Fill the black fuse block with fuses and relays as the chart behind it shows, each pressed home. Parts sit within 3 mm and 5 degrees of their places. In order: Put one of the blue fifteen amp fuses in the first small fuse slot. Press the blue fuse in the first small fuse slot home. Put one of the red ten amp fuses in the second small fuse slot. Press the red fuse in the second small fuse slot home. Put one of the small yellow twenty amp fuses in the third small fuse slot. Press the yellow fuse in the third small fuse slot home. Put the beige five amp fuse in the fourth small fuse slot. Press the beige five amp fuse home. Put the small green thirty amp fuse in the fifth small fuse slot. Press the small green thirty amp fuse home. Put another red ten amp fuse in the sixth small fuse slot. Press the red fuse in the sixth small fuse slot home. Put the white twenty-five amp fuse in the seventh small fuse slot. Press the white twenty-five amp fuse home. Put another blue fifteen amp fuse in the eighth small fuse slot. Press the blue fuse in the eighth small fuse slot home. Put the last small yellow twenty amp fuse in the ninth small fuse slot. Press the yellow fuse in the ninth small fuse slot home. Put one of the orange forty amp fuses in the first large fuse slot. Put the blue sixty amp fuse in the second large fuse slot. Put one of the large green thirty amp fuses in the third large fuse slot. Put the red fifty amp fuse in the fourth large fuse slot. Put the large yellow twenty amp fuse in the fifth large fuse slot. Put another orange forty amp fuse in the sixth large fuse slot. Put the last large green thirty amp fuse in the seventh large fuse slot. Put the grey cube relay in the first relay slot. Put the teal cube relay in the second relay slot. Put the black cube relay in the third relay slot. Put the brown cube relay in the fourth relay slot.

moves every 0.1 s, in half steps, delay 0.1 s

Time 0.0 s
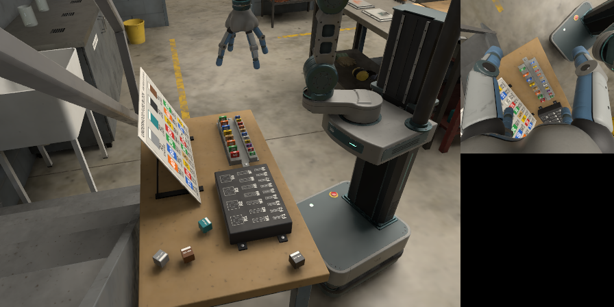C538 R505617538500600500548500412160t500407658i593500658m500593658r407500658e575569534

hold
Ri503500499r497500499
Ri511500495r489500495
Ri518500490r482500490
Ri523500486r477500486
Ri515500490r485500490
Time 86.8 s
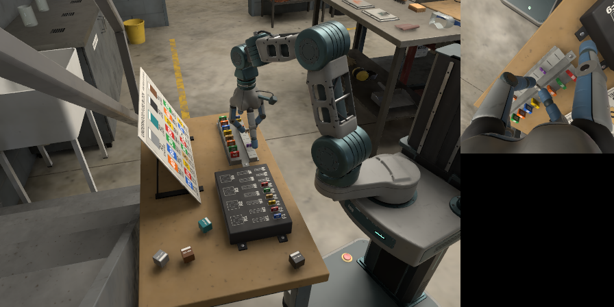C538 R507664495500600500402500480014t500483657i605500653m500516657r393500652e550573439

R517498397
R517500397
R518500398
R517500400
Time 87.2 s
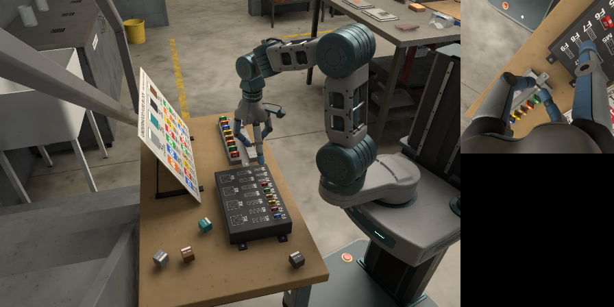C538 R511663470500600501402500480014t500483657i605500653m500516657r392500651e559570423

R517500400
R516500402
R514504413
R511508435
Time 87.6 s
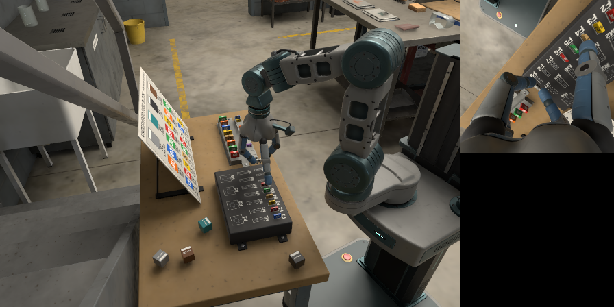C538 R514663451500600501402500480014t500483657i605500653m500516657r392500651e568569409

R507512459
R502514482
R499510496
hold
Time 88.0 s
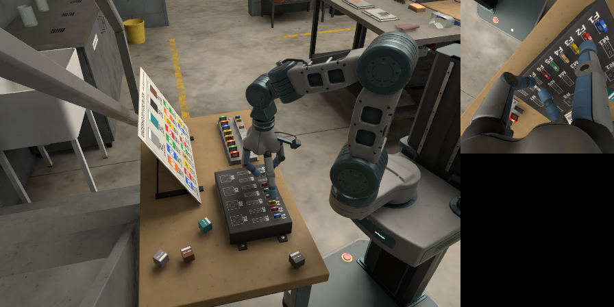C538 R516665438500600500402500480014t500483657i605500653m500516657r392500651e572569405

hold
hold
Rt500514492i502500498m500478487r497500498
Rt500522487m500467477
Rt500522486i500500499r498500499
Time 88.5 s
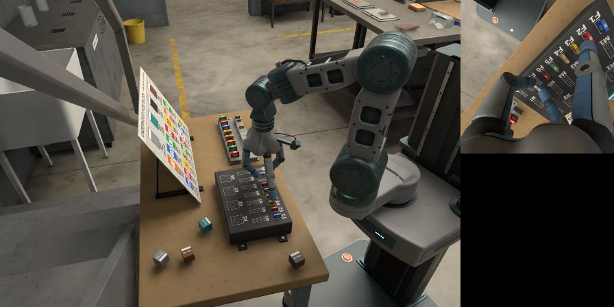C538 R516666438500600500402500480013t500484656i605500653m500516657r391500651e572569405

Rt500521487i496500502m500466476
Ri493500504r501500500
Rt500520488i493500504
hold
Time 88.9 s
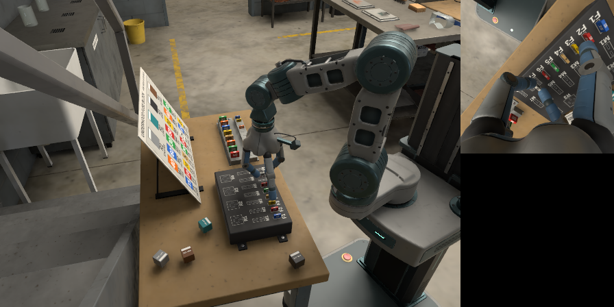C538 R516666438500600500402500480012t500485655i603500653m500516657r390500650e572569405

Rt500519490i511500493r493500495
Ri514500492r490500492
Ri514500491r490500492
Rt500520489i512500491r492500493
